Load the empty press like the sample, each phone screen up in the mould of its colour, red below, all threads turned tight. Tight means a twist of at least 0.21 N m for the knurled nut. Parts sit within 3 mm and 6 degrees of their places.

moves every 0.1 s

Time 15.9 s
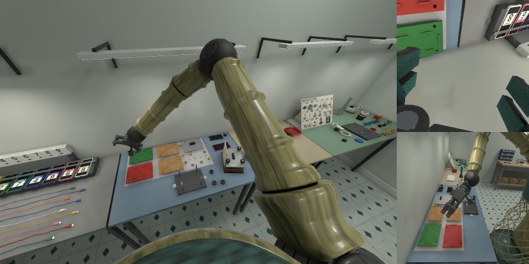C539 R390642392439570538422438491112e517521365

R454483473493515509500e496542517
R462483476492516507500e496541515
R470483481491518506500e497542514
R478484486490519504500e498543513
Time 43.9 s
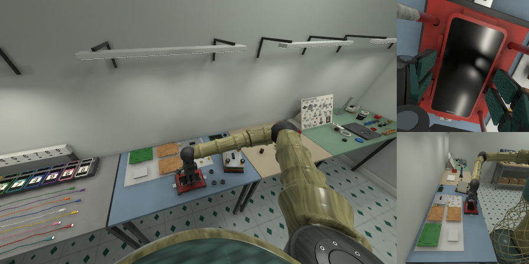C539 R487695371499600499471500596081e602599372

hold
hold
R501492499500500499500
R501484499
R500474500
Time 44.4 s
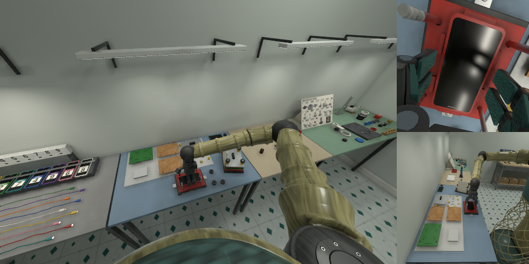C539 R487691371500600500471500596081e602597372

R499467499
R497459500502500500500e504482501
R493457501505500501460e501484501
R477466503515500504460
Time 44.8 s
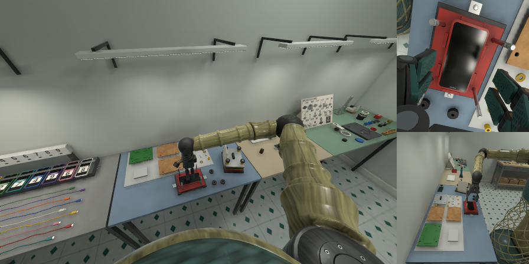C539 R485674371499600503471497596077e603590372

R460478506525500507460
R450485507531500509462e461501515
R448490507533500510500e454512514
R456507504529500509500
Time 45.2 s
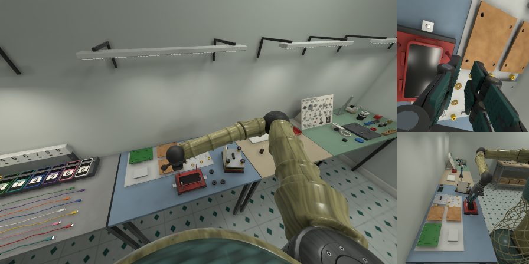C539 R467667374488589545474454585018e588590378

R464523503524499508500
R473536503518499506500
R481542502513500504500e474534499
R487540500510500503500e481532497
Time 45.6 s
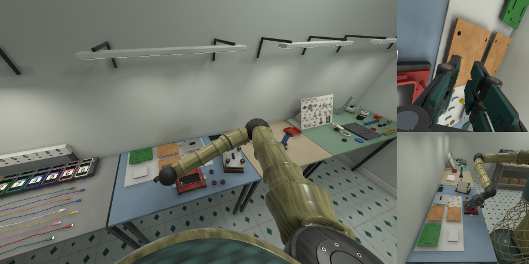C539 R454680376480571567479430568018e572603379

R490533500507500503500e485526496
R492525500505499502500e489520496
R495517500504499501500
R497509499
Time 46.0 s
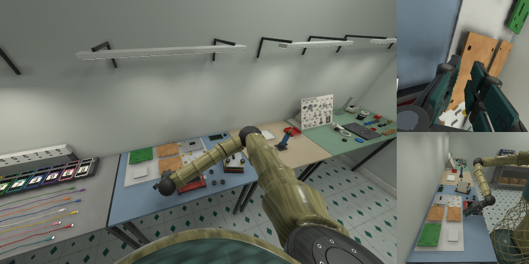C539 R450692376478565573481424562018e567611378

hold
hold
hold
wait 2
R501501500
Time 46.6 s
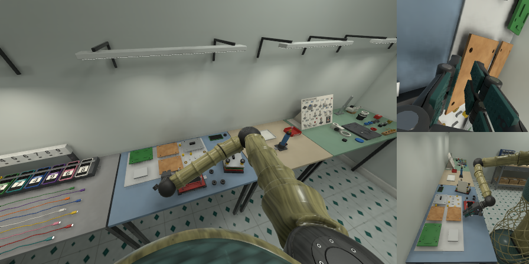C539 R450692376477564573481423561018e566612378

hold
hold
hold
R498504504
R497508509
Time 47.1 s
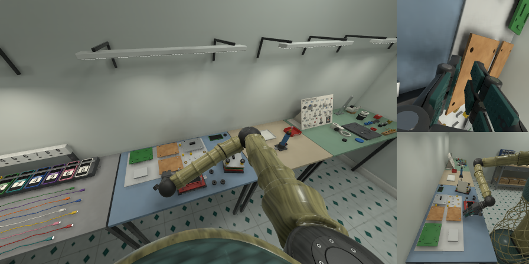C539 R450693376477564573481423561018e566612378

R497510511
R497509510
R497508510
R497507509
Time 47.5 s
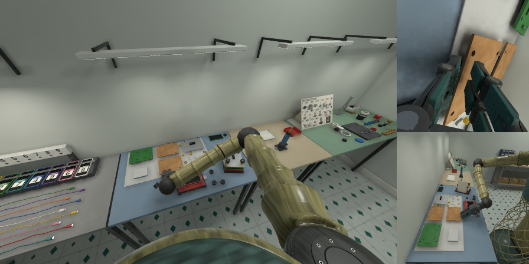C539 R449697381478564573481423561018e566613378

R497505508
R497502507
R498500504500500500483
hold
